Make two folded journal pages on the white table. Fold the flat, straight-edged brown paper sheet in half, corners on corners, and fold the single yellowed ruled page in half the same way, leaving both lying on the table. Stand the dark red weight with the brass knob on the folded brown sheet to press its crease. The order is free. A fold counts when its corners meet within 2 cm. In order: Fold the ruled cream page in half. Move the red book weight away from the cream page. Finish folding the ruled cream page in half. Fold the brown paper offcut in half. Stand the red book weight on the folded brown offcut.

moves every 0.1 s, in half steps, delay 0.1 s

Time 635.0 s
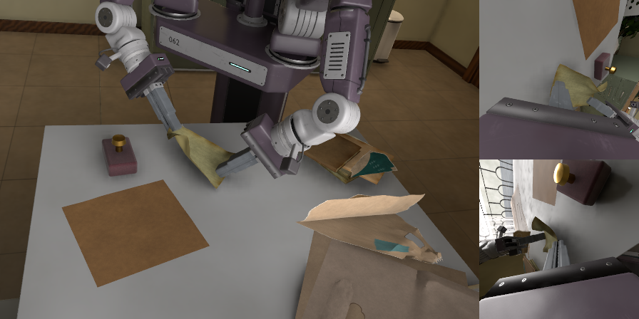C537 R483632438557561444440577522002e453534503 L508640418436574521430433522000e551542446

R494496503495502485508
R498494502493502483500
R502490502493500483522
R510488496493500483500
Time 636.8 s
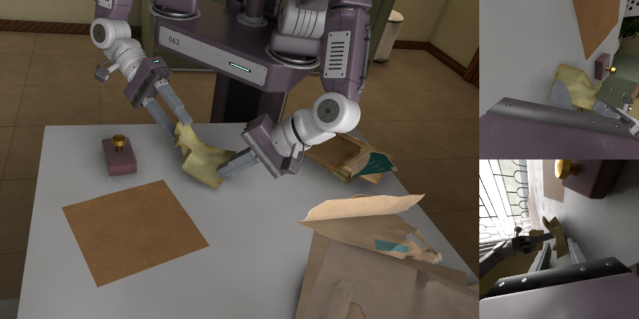C537 R487630435567544440457589517040e449540498 L509640417436574520429433522000e551542447

R495490460496514489500
R497492458496518489500
R501496457496520490500
R505500459496520490500
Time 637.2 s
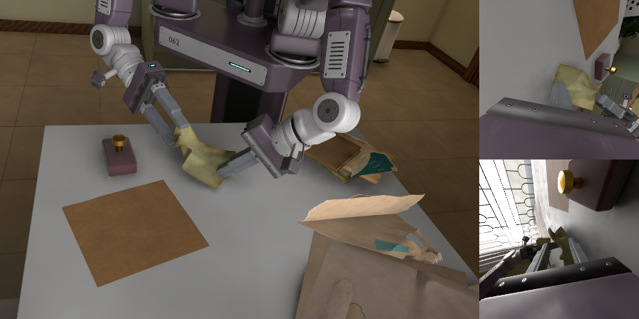C537 R486628427564537433466592519046e450543496 L509640417436574520429433522000e551542447

R507502460496520490500
R506502466497518492500
R504502477499514494500
R500500490
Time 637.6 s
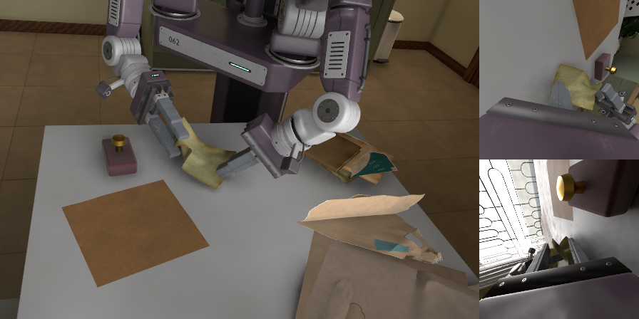C537 R488628419556532424475594521046e454547492 L509640417436574520429433522000e551542447

R500500498
hold
hold
R502494502496502499474
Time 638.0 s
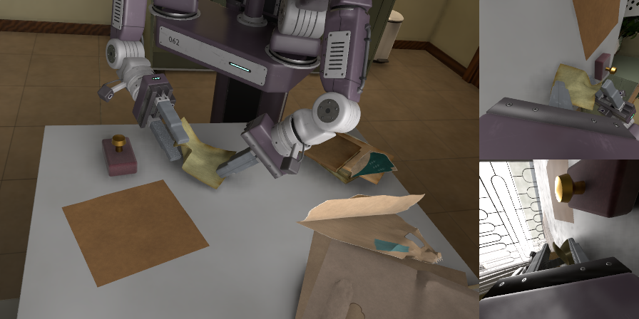C537 R488629417554531422477595522046e455548492 L509640417436574520429433522000e551542447

R502492500496502499460
R502494500498500498460
R500494502
hold
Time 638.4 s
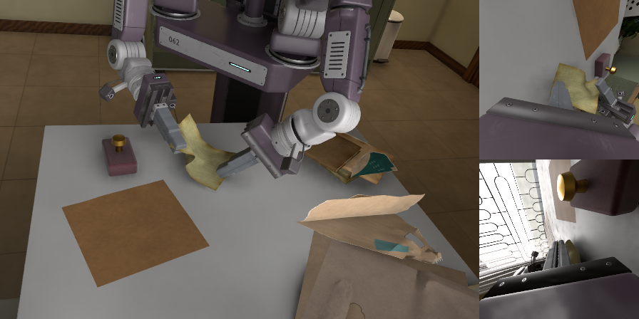C537 R488628417554529421478595520002e456548491 L509640417436574520429433522000e551542447

R500498502498500502500
R498498498495502507500
R493498495492502514500
R489496494488504524500
